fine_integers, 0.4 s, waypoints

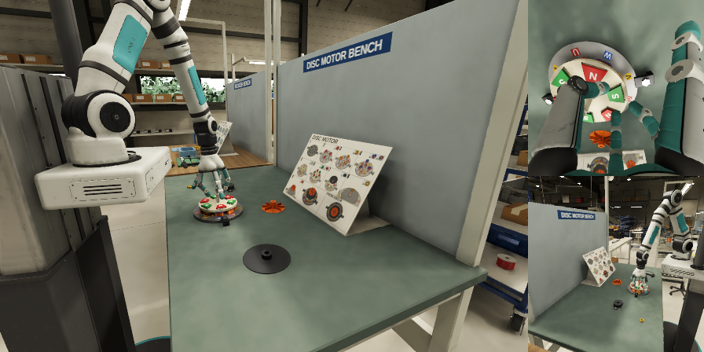R 301 271 69, 7 -5 -100, 84 55 3, 43, tips 0 -30 146, 107 -35 134, 17 24 147, -17 23 147, -104 -34 136. Base. Camera 334 -635 389, 17 94 -28, 98 -18 -1
30107,27111,6859,14539,26920,-152,4253,0,-2960,14634,10727,-3470,13429,1727,2366,14662,-1703,2335,14693,-10401,-3396,13639,0,0,0

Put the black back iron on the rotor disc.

31698,22628,12798,16983,25558,-278,4370,0,-2998,14639,11226,-3622,12998,1802,2426,14673,-1742,2409,14715,-11201,-3696,12939,-19,-18,0
